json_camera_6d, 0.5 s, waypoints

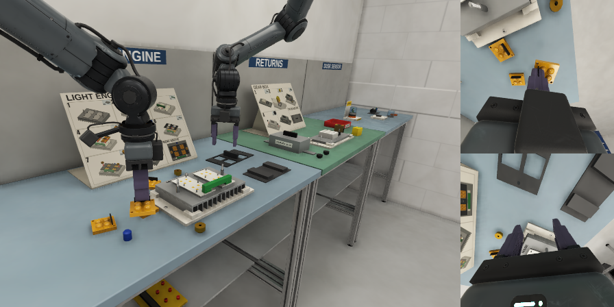R -20 -41 943, -5 95 32, 99 8 -8, 61. L -188 86 578, -5 94 33, 30 33 -90, 1. Base. Camera 381, 5 -95 -32
{"right": {"position": [-0.020, -0.041, 0.943], "rotation": [0.098, -0.315, 0.944, 0.994, 0.077, -0.077], "gripper": 0.061}, "left": {"position": [-0.188, 0.086, 0.578], "rotation": [0.953, -0.056, 0.298, 0.300, 0.325, -0.897], "gripper": 0.001}, "base": [0.000, 0.000, 0.000]}

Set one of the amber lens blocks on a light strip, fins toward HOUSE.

{"right": {"position": [-0.019, -0.041, 0.943], "rotation": [0.098, -0.314, 0.944, 0.994, 0.077, -0.077], "gripper": 0.061}, "left": {"position": [-0.117, 0.030, 0.694], "rotation": [0.717, -0.187, 0.672, 0.695, 0.264, -0.669], "gripper": 0.000}, "base": [0.000, 0.000, 0.000]}
